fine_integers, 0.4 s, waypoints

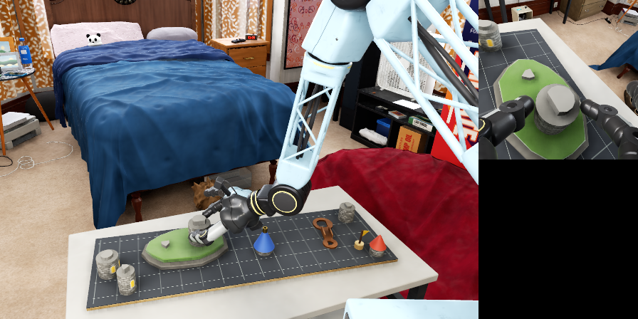R 619 472 92, 35 73 -58, 93 -31 17, 60, tips 0 -44 176, 30 95 176, 0 40 178, -30 95 176. Camera -224 386 706, 89 -1 -45, 0 -100 2
61894,47154,9195,-19528,-15366,-11455,6029,0,-4385,17589,3034,9509,17583,0,3974,17791,-3034,9508,17583

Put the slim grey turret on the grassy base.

58965,48414,12209,-21774,-13147,-12148,6984,0,-4807,17590,3034,12112,15950,0,4510,17790,-3034,12112,15951
